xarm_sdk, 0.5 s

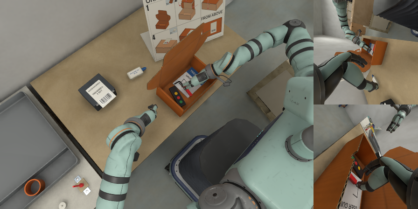R 436 -84 57, 33 9 -94, 24 95 17, 30, tips 13 18 104, 18 61 105, 3 61 105. L 442 194 193, 49 -12 -86, 17 98 -4, 59, tips 13 -4 104, 18 -75 105, 4 -75 105. Base. Camera 284 319 858, 21 -27 -94, -69 -73 5
right.set_servo_cartesian([435.7, -83.8, 57.0, 169.7, 16.8, 162.8])
right.set_gripper_position(315)
right.move_thumb(12.9, 18.2, 104.1)
right.move_index(17.6, 60.5, 105.0)
right.move_middle(3.3, 60.8, 105.4)
left.set_servo_cartesian([441.5, 194.5, 193.2, -177.7, 30.4, 171.2])
left.set_gripper_position(624)
left.move_thumb(12.6, -3.6, 104.3)
left.move_index(17.5, -75.3, 105.4)
left.move_middle(3.6, -75.4, 105.1)
base.move(0.0, 0.0, 0.0)

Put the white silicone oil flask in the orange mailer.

right.set_servo_cartesian([432.0, -84.0, 112.6, 169.7, 16.8, 162.8])
right.set_gripper_position(321)
right.move_thumb(13.0, 18.5, 104.1)
right.move_index(17.6, 60.1, 105.0)
right.move_middle(3.3, 60.3, 105.3)
left.set_servo_cartesian([481.7, 171.8, 274.1, -170.2, 22.4, 190.4])
left.set_gripper_position(633)
left.move_thumb(12.7, -3.2, 104.3)
left.move_index(17.8, -75.5, 105.4)
left.move_middle(3.6, -75.8, 105.1)
base.move(-0.1, -0.1, 0.0)
